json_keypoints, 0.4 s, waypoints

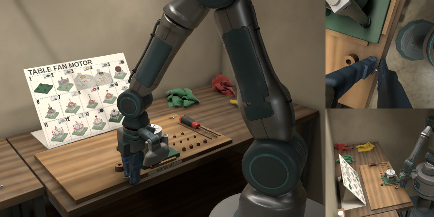R 390 173 17, 11 1 -99, -99 -5 -11, 8. Base. Camera -441 611 579, 78 -51 -35, -56 -83 -2
{"arm": {"points": [376.1, 171.8, 135.8, 403.7, 173.5, 18.2, 375.4, 172.1, 15.0]}, "base": [0.0, 0.0, 0.000]}

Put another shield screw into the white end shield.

{"arm": {"points": [404.8, 185.2, 164.3, 427.3, 157.6, 49.0, 401.2, 156.1, 47.3]}, "base": [-0.1, -0.1, 0.000]}
